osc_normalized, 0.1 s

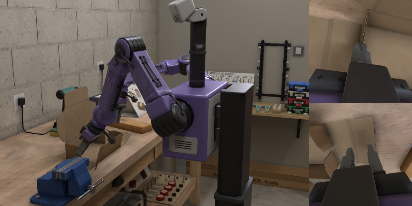R 551 -243 969, 14 21 -97, 7 -98 -21, 31. L 527 109 925, 57 5 -82, 9 -100 0, 2. Base. Camera -397 1443 1487, 39 -90 -22, -92 -40 0

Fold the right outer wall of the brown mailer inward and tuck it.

[0.021, -0.057, -0.052, 0.008, -0.094, -0.020, 1.00, 0.000, 0.000, 0.000, 0.000, 0.000, 0.000, 1.00, 0.000, 0.000, 0.000]
